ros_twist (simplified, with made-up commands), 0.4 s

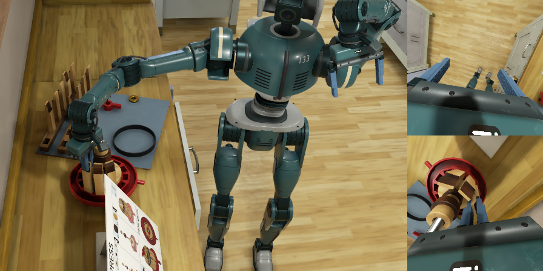R 453 -602 1111, 0 -1 -100, 88 -47 1, 9. L 459 126 1473, 18 29 -94, 20 -95 -26, 110. Base. Camera 1539 -312 2239, -74 4 -67, -1 100 7

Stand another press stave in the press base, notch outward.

right_twist: {linear: {x: -0.001, y: -0.002, z: -0.001}, angular: {x: 0.01, y: 0.00, z: 0.00}}
right_gripper: {position: 0.024}
left_twist: {linear: {x: 0.000, y: 0.000, z: 0.000}, angular: {x: 0.00, y: 0.00, z: 0.00}}
left_gripper: {position: 0.110}
cmd_vel: {linear: {x: 0.000, y: 0.000}, angular: {z: 0.000}}
